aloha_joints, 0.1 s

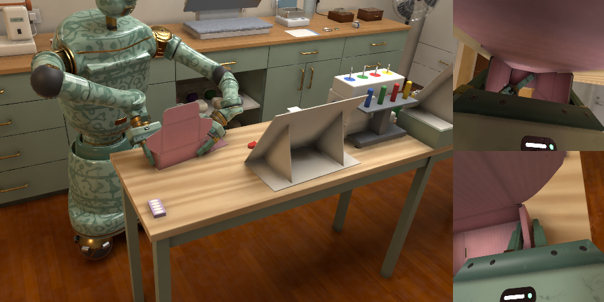R joints 125 31 -122 123 -161 90 -92, 583 -151 785, 66 -12 -75, -17 -99 1, 20. L joints 83 30 -71 80 140 -70 130, 586 6 782, -15 -85 -50, 98 -17 1, 110. Torso joints 137. Base. Camera 1482 -847 1515, -55 65 -52, 74 67 5
[1.452, 0.520, -1.240, 1.397, 2.441, -1.221, 2.267, 1.00, 2.187, 0.544, -2.133, 2.155, -2.810, 1.576, -1.610, 0.18, 0.137, 0.000, 0.000, 0.000]

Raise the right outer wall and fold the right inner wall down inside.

[1.462, 0.540, -1.241, 1.391, 2.457, -1.252, 2.272, 1.00, 2.175, 0.533, -2.157, 2.156, -2.865, 1.588, -1.583, 0.18, 0.136, 0.000, 0.000, 0.000]
